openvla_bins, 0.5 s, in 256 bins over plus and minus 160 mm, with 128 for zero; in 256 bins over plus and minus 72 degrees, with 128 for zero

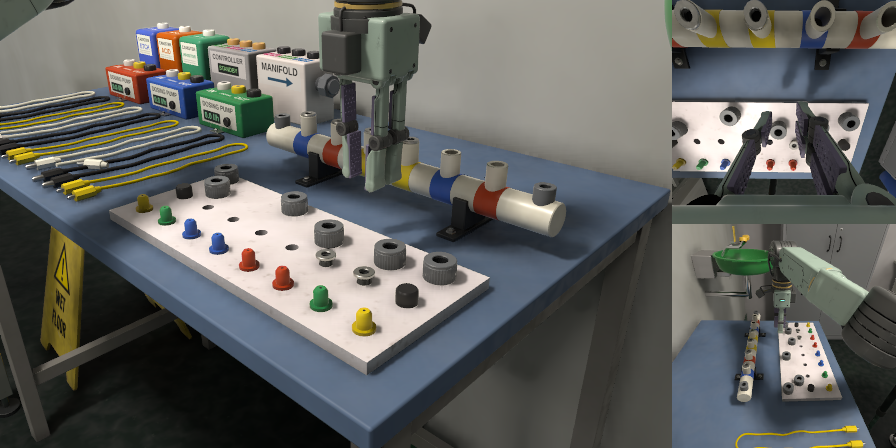R 33 -62 620, 2 90 44, 71 30 -64, 30. Base. Camera 1099, -2 -90 -43

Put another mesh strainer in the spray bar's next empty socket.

98 167 90 128 128 128 64 128 128 128
